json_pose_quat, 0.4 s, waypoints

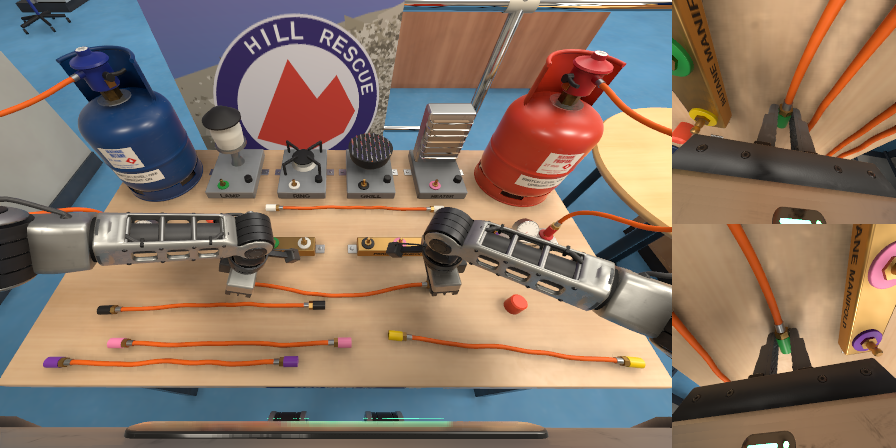R 361 -214 755, 0 -17 -99, 100 2 0, 17. L 361 210 755, 1 37 -93, -100 2 0, 17. Base. Head 0 54. Camera 113 0 1324, 58 0 -81, 0 -100 0
{"right": {"position": [0.361, -0.214, 0.755], "rotation": [0.061, 0.699, 0.710, -0.060], "gripper": 0.017}, "left": {"position": [0.361, 0.210, 0.755], "rotation": [0.134, -0.688, 0.701, 0.129], "gripper": 0.017}, "base": [0.000, 0.000, 0.000], "head": [0.001, 0.949]}

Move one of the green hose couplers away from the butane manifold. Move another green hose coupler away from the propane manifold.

{"right": {"rotation": [0.062, 0.702, 0.707, -0.061], "gripper": 0.036}, "left": {"position": [0.361, 0.211, 0.756], "gripper": 0.036}, "base": [-0.001, 0.000, 0.000]}
